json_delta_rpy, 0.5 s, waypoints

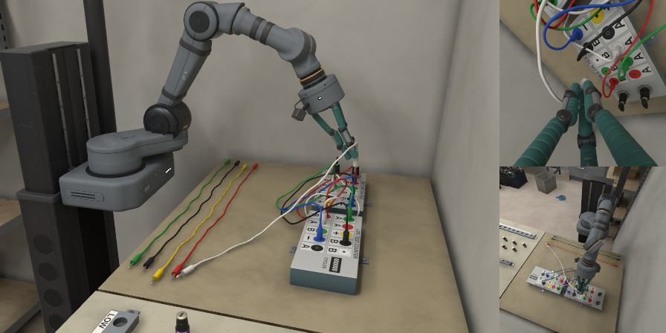R 662 109 971, 51 1 -86, -86 -3 -51, 8. Base. Camera 670 -971 1340, -23 90 -36, 97 25 1

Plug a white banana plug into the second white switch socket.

{"arm": {"position": {"x": -0.3, "y": 2.3, "z": -40.7}, "rotation": {"roll": -0.1, "pitch": -0.7, "yaw": 0.0}, "grip": 0.00}}
